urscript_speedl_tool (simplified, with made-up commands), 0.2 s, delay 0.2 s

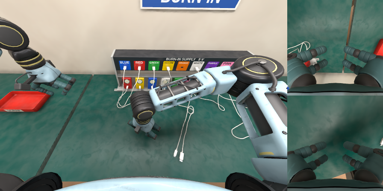R 6 461 169, 4 100 4, 87 -1 -50, 34, tips 19 -25 110, 19 25 109, -19 25 110, -19 -25 110. L -341 308 269, 1 100 0, -100 1 -1, 34, tips 19 25 110, 19 -25 109, -19 -25 109, -19 25 110. Base. Head 0 50. Camera 516, 1 77 64, 100 -1 0

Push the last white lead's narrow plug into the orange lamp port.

right: speedl(in_tool([0.001, 0.003, 0.000, 0.00, 0.00, 0.00]), a=5)
right: rq_move(178)
right: set_thumb([0.000, 0.000, 0.000])
right: set_index([0.000, 0.000, 0.000])
right: set_middle([0.000, 0.000, 0.000])
right: set_ring([0.000, 0.000, 0.000])
left: speedl(in_tool([0.002, -0.004, -0.002, 0.00, 0.00, 0.00]), a=5)
left: rq_move(178)
left: set_thumb([0.000, 0.000, 0.000])
left: set_index([0.000, 0.000, 0.000])
left: set_middle([0.000, 0.000, 0.000])
left: set_ring([0.000, 0.000, 0.000])
set_base([-0.085, -0.248, 0.00])
set_head([0.00, 0.00])
